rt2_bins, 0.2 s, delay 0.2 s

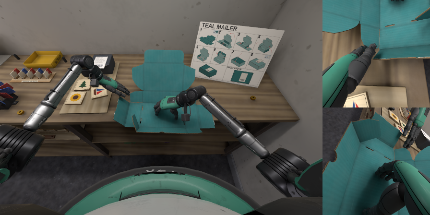R 412 -35 877, 1 1 -100, 31 95 1, 83, tips 15 -2 124, 21 96 125, 4 96 125, -12 97 122, -28 97 106. L 499 259 915, -19 31 -93, -45 81 37, 30, tips 55 -104 74, 26 -144 96, 4 -153 102, -18 -145 97, -40 -123 85. Base. Head -1 55. Camera 76 -2 1438, 57 -1 -82, -2 -100 0

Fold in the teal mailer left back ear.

0 128 128 128 128 128 128 33 128 128 128 128 128 128 128 128 128 128 128 128 128 128 128 117 117 132 128 127 118 176 128 128 128 128 129 129 128 128 128 128 128 128 128 128 128 128 128 128 128 128
